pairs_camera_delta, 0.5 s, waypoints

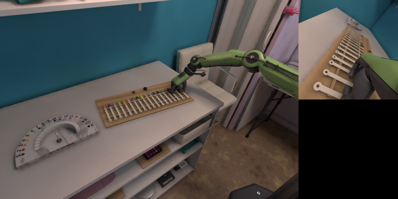R 174 -40 1077, -6 78 62, -94 16 -30, 14, tips 18 26 106, 18 66 108, 6 44 74, -10 40 66. Base. Camera 659, 4 -77 -64

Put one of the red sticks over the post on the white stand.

position x=+1 y=-3 z=-3 rotation rx=+0.0 ry=-0.6 rz=-0.6 grip=-4 thumb thumb_x=+0 thumb_y=+3 thumb_z=+1 index index_x=+0 index_y=-2 index_z=+0 middle middle_x=+0 middle_y=+0 middle_z=+0 ring ring_x=+0 ring_y=+0 ring_z=+0 | base forward=+0 left=+0 turn_left=+0.0
